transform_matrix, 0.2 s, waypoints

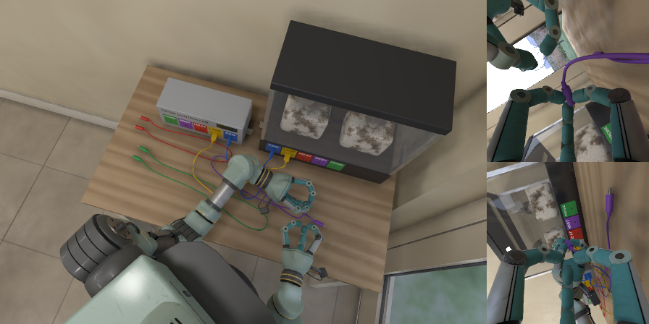R 457 -15 104, 88 46 -13, -41 59 -69, 20, tips 0 -18 133, 15 9 133, -16 9 132. L 517 11 99, 34 -93 -18, -7 16 -98, 10, tips 0 15 132, 10 -6 131, -10 -6 131. Base. Camera 161 -9 1101, 28 24 -93, 72 -69 4
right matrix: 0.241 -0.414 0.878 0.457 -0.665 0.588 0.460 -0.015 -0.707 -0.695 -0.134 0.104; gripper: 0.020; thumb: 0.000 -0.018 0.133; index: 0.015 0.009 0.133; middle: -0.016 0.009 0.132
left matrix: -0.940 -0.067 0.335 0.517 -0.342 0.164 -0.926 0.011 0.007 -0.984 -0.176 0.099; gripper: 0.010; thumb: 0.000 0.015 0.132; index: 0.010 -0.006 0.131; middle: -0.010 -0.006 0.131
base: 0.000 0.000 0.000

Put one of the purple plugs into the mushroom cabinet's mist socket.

right matrix: 0.308 -0.369 0.877 0.465 -0.637 0.604 0.478 -0.010 -0.706 -0.706 -0.049 0.101; thumb: 0.000 -0.018 0.132
left matrix: -0.941 -0.057 0.332 0.517 -0.337 0.171 -0.926 0.011 -0.004 -0.984 -0.180 0.099; gripper: 0.000; thumb: 0.000 0.006 0.126; index: 0.009 0.001 0.128; middle: -0.007 0.002 0.127
